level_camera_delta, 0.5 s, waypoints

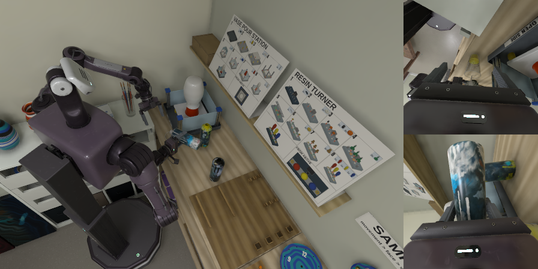R -6 1020 799, 67 0 74, -2 100 1, 64. L -189 1012 916, 32 86 -39, 68 8 73, 110. Base. Camera 1174, 7 78 63, 100 -9 0

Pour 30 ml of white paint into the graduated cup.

R500511500507500514490 L500500500 B500500500
